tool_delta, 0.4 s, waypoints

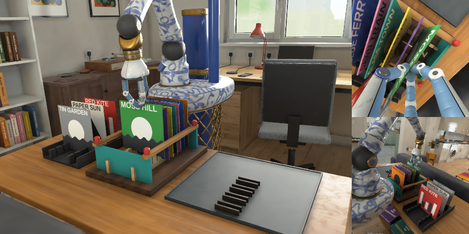R -133 257 997, 6 100 4, -53 6 -85, 0, tips 0 -9 147, 6 5 146, -6 5 146. Base. Camera 502, -1 30 95, 100 4 0

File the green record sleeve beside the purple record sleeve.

R500501508499500497501t500512494i487491492m512492491 B500500500
